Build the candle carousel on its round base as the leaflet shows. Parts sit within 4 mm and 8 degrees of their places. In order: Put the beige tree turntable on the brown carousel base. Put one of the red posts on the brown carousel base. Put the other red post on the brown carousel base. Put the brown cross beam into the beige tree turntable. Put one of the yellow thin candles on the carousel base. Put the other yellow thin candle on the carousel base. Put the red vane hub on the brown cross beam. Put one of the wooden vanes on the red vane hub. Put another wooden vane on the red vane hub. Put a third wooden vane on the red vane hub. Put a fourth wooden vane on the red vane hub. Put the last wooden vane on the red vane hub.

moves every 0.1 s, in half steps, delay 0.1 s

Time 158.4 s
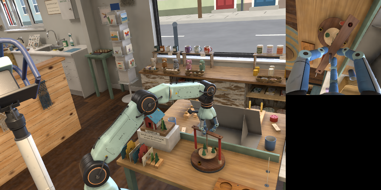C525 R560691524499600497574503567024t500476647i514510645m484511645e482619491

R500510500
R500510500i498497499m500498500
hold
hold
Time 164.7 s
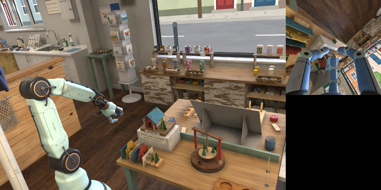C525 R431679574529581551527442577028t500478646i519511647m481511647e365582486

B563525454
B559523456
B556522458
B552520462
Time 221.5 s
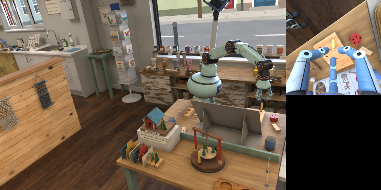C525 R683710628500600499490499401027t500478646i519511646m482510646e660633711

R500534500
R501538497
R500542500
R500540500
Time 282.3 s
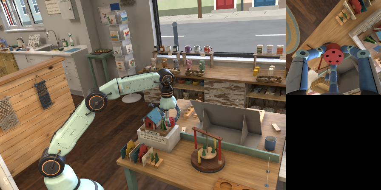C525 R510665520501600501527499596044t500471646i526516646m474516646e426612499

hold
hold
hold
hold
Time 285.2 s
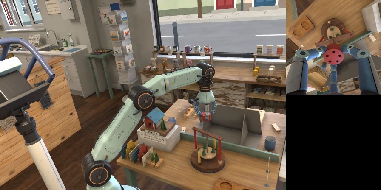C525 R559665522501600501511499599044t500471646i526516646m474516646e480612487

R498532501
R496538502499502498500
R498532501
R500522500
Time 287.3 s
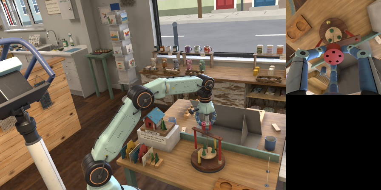C525 R559680522502600500511499599044t500471646i526516646m474516646e479611488

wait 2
Rt500505499i493497498m508496498
Rt500501500i499500500m501500500
Rt500498500i502501500m498501500
Rt500496500i503502500m497502500
R500502500t500491500i507504500m493503500
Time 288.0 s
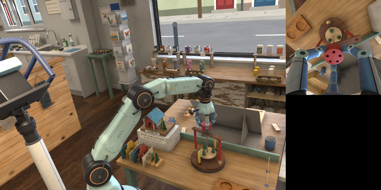C525 R559681522502600500511499599048t500469647i528517647m472517647e479611488

Ri506503500m494503500
Ri504502500m496501500
Rm499500500
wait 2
R500486500
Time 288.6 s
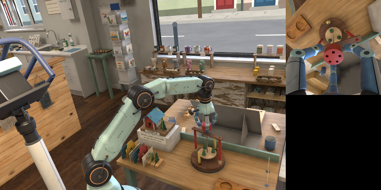C525 R559681522502600500511499599062t500461647i534520647m466519647e479611488

R500472500500498500500
R498456501502496499500
R491446504504492498500t500506500i495497500m505497500
R470444516505480498500t500512500i490494500m511494500
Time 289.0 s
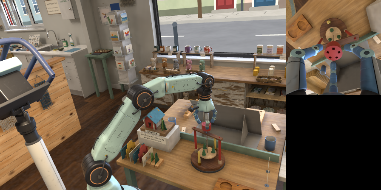C525 R559676523502600501510499599062t500461647i534520647m466519647e478610487

R447448528509468496500t500512500i489494500m511494500
R424460540512458492500t500512500i489493500m511494500
R409472547515448489500t500502499i497498499m503498499
R404484549515440485500t500506498i493496497m507496497
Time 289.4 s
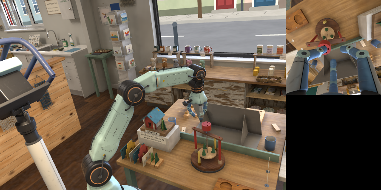C525 R548665528505600508488493599036t500474647i523514647m477513647e467601486

R404492549516436482500t500501499i498499499m502499499
R404496549514432478500t500506499i494496498m506496498
R404498549515430474500t500508498i491494497m509495497
R403502552514430472500t500509497i489493495m511494495
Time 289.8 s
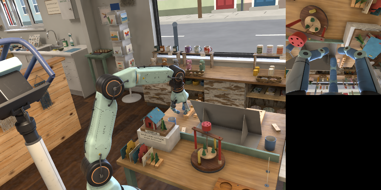C525 R527663540512597523442488580026t500479645i518511645m482510645e446590482

R403504552512430468500t500497502i502502502m498502502
R404506549512432464500t500499501i500501501m500500501
R406506548511436465500t500495503i507504504m493504504
R404508549510440463500
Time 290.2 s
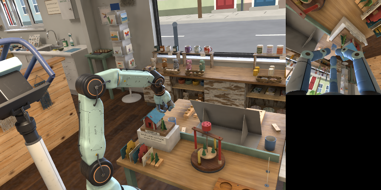C525 R509663550518591538411499545014t500483645i512507644m488507644e428585475

R405510551507444462500m496502502
R408510550506452464500
R414508547506460469500
R424508540504468474500
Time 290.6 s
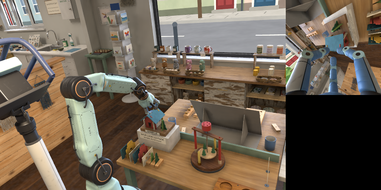C525 R485665562524581553404529500023t500480647i517510646m483510646e416583469

R438506532501478482500
R456504524501486488500
R474502516502492495500
R488502508501496497500
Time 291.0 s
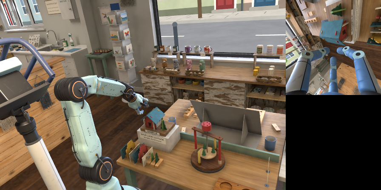C525 R471666570526576559411543484024t500480647i517510646m483510646e413583466

hold
hold
hold
B503501498
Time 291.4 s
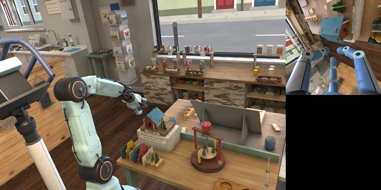C525 R470667571526575560412544483024t500480647i517510646m483510646e412583466

B509503492
B518505484
B528507475
B537510467
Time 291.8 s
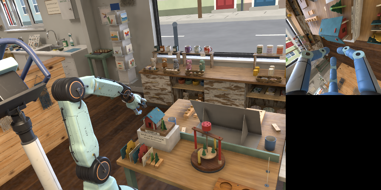C525 R469667570528576559411544486024t500480647i517510646m483510646e409583468

B545512460
B552513454
B558514449
B562515446
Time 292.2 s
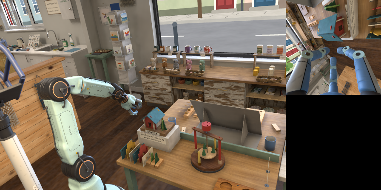C525 R464667570534575556410544495024t500480647i517510646m483510646e392583475

B564516443
B566516442
B565516442
B564515443
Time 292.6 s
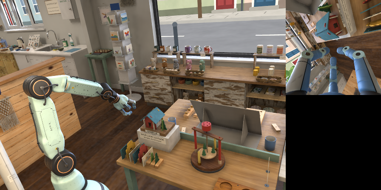C525 R454666571544575548411544513024t500480647i517510646m483510646e368583489

B561515446
B555514451
B549513456
B543511461
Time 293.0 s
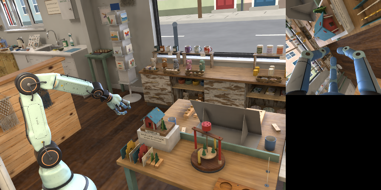C525 R447666573552575540414544527024t500480647i517510646m483510646e349583506

B535509469
B526507477
B517505485
B507502493
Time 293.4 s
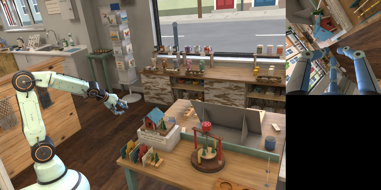C525 R443667575555576536417545534024t500480647i517510646m483510646e339583518

B503499497
B506497495
B513494489
B520492484
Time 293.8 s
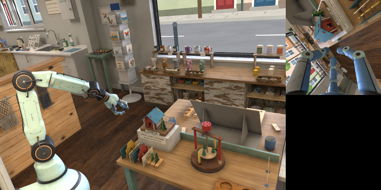C525 R444667574555576535417544535024t500480647i517510646m483510646e338583521

B526489479
B530487475
B535485471
B539482468
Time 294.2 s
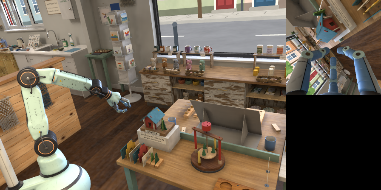C525 R449667580558575531420544541024t500480647i517510646m483510646e338583532

B544480464
B548478460
B551476456
B554474453
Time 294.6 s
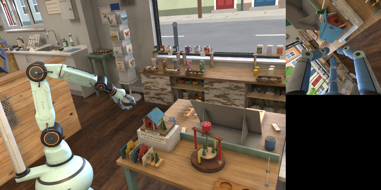C525 R457667588561575524425544550024t500480647i517510646m483510646e342583552

B558473451
B560471450
B562470448
B564469446
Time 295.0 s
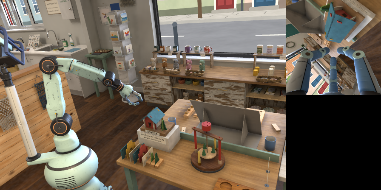C525 R469666597564575515434544560024t500480647i517510646m483510646e350583578

B565469445
B565469444
B566468444
B566468445
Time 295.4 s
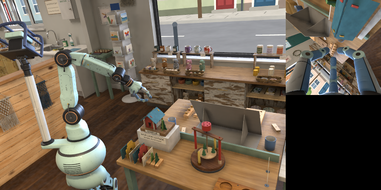C525 R482667604565575505443544569024t500480647i517510646m483510646e363583605

B565469445
B564470445
B562471447
B559471450
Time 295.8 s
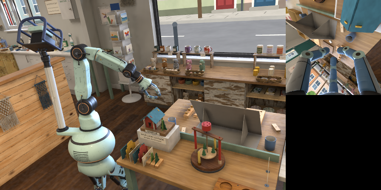C525 R501667610565576493457544579024t500480647i517510646m483510646e382583631

B556473452
B554474454
B551476457
B548478461
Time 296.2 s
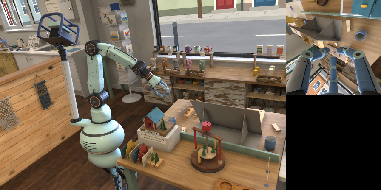C525 R515667612563576483469544584024t500480647i517510646m483510646e401583650

B544481464
B538483468
B533485471
B529487475
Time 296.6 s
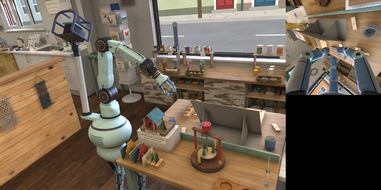C525 R526667612561576477478544587024t500480647i517510646m483510646e417583663

B524489480
B518492485
B512495490
B507497494
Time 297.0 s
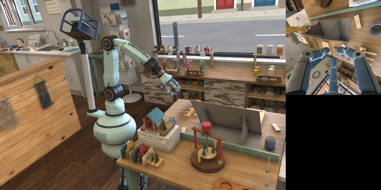C525 R532667611560576473483544588024t500480647i517510646m483510646e427583669

hold
hold
hold
hold
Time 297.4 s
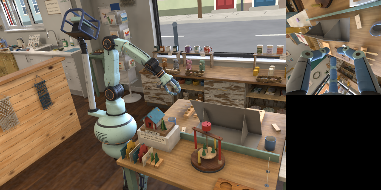C525 R532667611560576473484544588024t500480647i517510646m483510646e429583670

hold
R507494510
R512488523499498503500
R522482540499496503500
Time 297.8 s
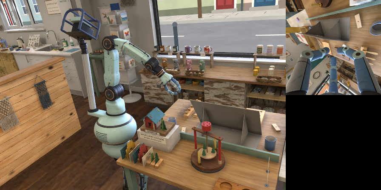C525 R533666612559576473484544588024t500480647i517510646m483510646e428583670

R534478557499494503500
R544478575501490502500
R550478587502488499500
R553486595505484496500
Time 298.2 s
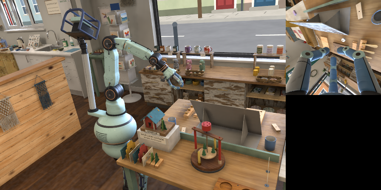C525 R541661626560577476478544587024t500480647i517510646m483510646e428583671

R554494596508482492500
R556502596508480488500
R554510596510478487500
R553518595510478487500
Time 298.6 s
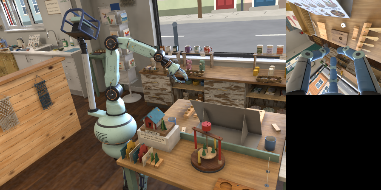C525 R553660648567574488469542585024t500480647i517510646m483510646e431583672

R554526592507478486500
R553538590504478489500
R551546589502478495500
R549554586499480503500
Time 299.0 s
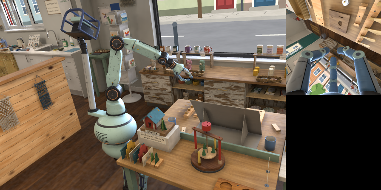C525 R564667668573569501459542581024t500480647i517510646m483510646e440585672

R546562580495482509500
R544570575490484517500
R542578569488486527500
R538586560488486536500
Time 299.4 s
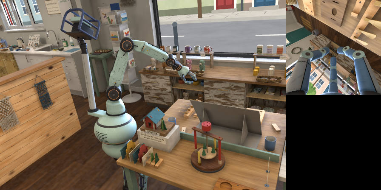C525 R574681685565576506445541573024t500480647i517510646m483510646e455591676

R533590551486486541500
R528594542485488546500
R524596535488488547500
R518594527492488545500
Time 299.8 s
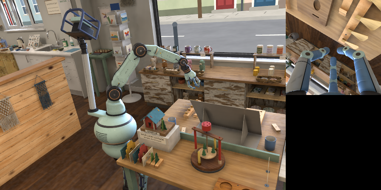C525 R580702696536593502427527563024t500480647i517510646m483510646e476606681

R514590518493490543500
R509580511495494533500
R505568507496494521500
R501550502499496512500
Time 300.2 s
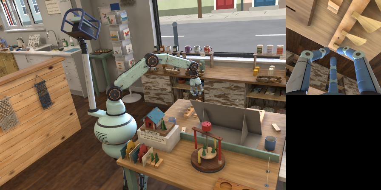C525 R582721699509600498418508557024t500480647i517510646m483510646e495629685

R500534500
R500516500
hold
hold
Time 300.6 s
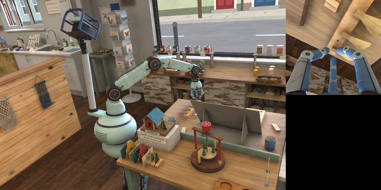C525 R582727700505600497417506556024t500480647i517510646m483510646e498636685

R500506500501500502500
R500514500
R500520500
R498524501
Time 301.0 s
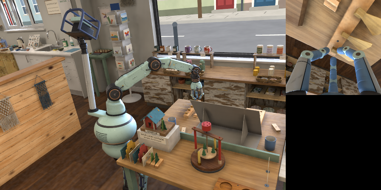C525 R582729700504600498417505556024t500480647i517510646m483510646e499637685

R499522503
R501516502
hold
hold
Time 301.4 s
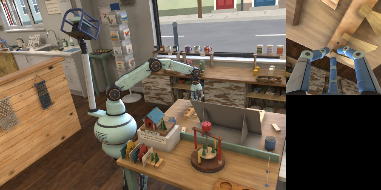C525 R582733700504600498417505556024t500480647i517510646m483510646e500639686

Rt500505500i496498500m504498500
hold
Rt500506500i496498500m504498500
Rt500506500i496498500m504497500
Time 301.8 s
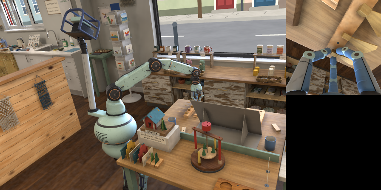C525 R582733700504600498417505556016t500484647i514508646m486508647e500639686

Rt500505500i496498500m504497500
Rt500500499i500500499m504497500
Rt500504498i496498498m504498498
Rt500506497i494496496m506498496
Rt500505498i495498498m504500497
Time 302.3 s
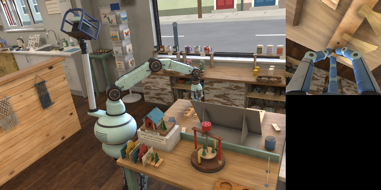C525 R582733700504600498417505556012t500487647i514507647m488506647e500639686

hold
Rm504499498
Ri495498498
Ri494498498m505498498
R500500500
R502496499503498503500t500505498
R504492498504498505500
